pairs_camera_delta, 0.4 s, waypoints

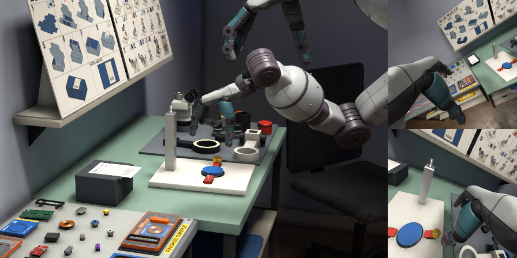R 50 18 1863, -14 96 25, -85 -25 47, 67, tips 22 -1 153, 22 119 155, 8 54 93. L 148 -148 1282, -1 95 30, 98 8 -21, 119, tips 22 14 152, 30 -130 154, 6 -130 154. Base. Camera 662, 1 -96 -30

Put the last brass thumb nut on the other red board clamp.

R: position x=-52 y=-33 z=+100 rotation rx=+1.1 ry=-4.8 rz=-4.7 grip=-24 thumb thumb_x=+0 thumb_y=+17 thumb_z=+0 index index_x=+0 index_y=-17 index_z=+0 middle middle_x=+0 middle_y=+0 middle_z=+0 | L: position x=+0 y=+0 z=+0 | base forward=+0 left=+0 turn_left=+0.0
